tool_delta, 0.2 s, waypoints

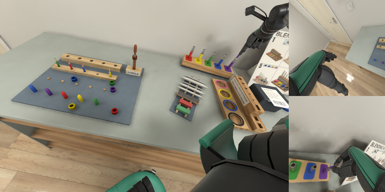R 553 248 567, -1 100 2, 65 -1 76, 0, tips 16 38 125, 16 56 125, 7 45 66, -10 42 58, -22 41 53. L -450 -85 94, 0 100 0, 76 0 -65, 96, tips 15 12 123, 21 -106 124, 4 -106 125, -13 -107 122, -28 -104 102. Base. Head -32 39. Camera 1204, 9 76 64, 99 -12 0

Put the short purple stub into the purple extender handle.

R499499511t501509497i502490497m500500498r500500500l500500499 L500500500 B500500500 E500500
